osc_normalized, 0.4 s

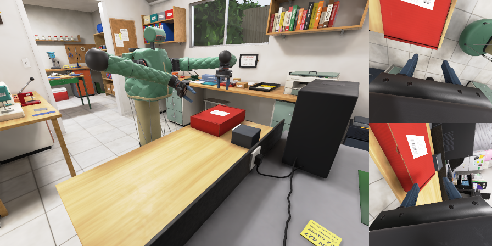R 683 -179 185, 91 0 -42, 42 0 91, 60. L 764 71 218, 0 0 -100, -100 -1 0, 60. Base. Camera 1409 -1026 468, -63 67 -39, 73 68 -2

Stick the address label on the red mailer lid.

[-0.002, 0.003, 0.002, 0.000, 0.000, 0.000, -0.09, -0.053, 0.270, 0.013, 0.000, 0.000, 0.000, -0.10, 0.000, 0.000, -0.001]
